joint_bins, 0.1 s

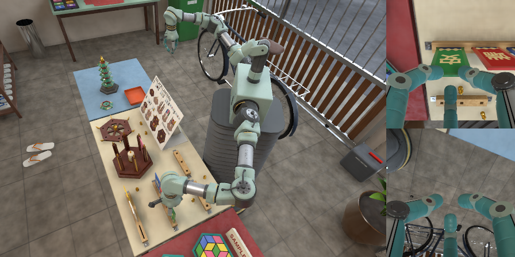R joints 119 53 -110 73 -117 122 -139, 531 -429 376, 0 0 -100, 44 -90 0, 24, tips 0 -20 147, 17 10 147, -17 10 147. L joints 107 93 -116 102 -122 97 -44, 334 567 163, 0 0 -100, 91 -40 0, 24, tips 0 20 147, 17 -10 146, -17 -10 146. Torso joints 391. Base. Camera 241 993 1241, 4 -65 -76, -99 -14 7

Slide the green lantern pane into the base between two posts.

128 128 128 128 128 128 128 44 128 128 128 128 128 128 128 128 128 125 127 125 127 130 121 131 40 128 126 128 127 129 128 129 129 128 128 128 128 128
